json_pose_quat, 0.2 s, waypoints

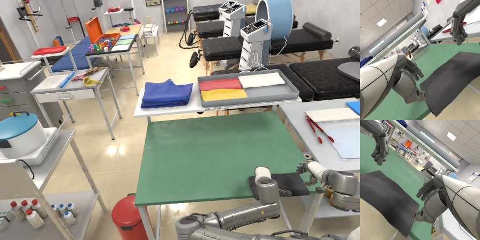R 572 -65 102, 33 5 -94, 93 14 34, 40, tips 14 22 134, 25 79 135, 6 79 136, -12 79 131. L 577 134 102, 33 -8 -94, -92 21 -34, 40, tips 14 -23 134, 25 -79 136, 7 -79 135, -11 -79 131. Base. Camera -148 493 1028, 82 0 -57, -7 -99 -10
{"right": {"position": [0.572, -0.065, 0.102], "rotation": [0.111, 0.641, 0.748, 0.131], "gripper": 0.040, "thumb": [0.014, 0.022, 0.134], "index": [0.025, 0.079, 0.135], "middle": [0.006, 0.079, 0.136], "ring": [-0.012, 0.079, 0.131]}, "left": {"position": [0.577, 0.134, 0.102], "rotation": [0.109, -0.614, 0.770, -0.136], "gripper": 0.040, "thumb": [0.014, -0.023, 0.134], "index": [0.025, -0.079, 0.136], "middle": [0.007, -0.079, 0.135], "ring": [-0.011, -0.079, 0.131]}, "base": [0.000, 0.000, 0.000]}

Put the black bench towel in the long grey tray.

{"right": {"position": [0.566, -0.064, 0.098], "rotation": [0.124, 0.638, 0.745, 0.147], "gripper": 0.048, "thumb": [0.013, 0.017, 0.134], "index": [0.025, 0.084, 0.135], "middle": [0.006, 0.084, 0.136], "ring": [-0.012, 0.085, 0.131]}, "left": {"position": [0.571, 0.133, 0.098], "rotation": [0.122, -0.610, 0.768, -0.151], "gripper": 0.049, "thumb": [0.013, -0.017, 0.134], "index": [0.025, -0.084, 0.136], "middle": [0.007, -0.084, 0.135], "ring": [-0.011, -0.085, 0.131]}}
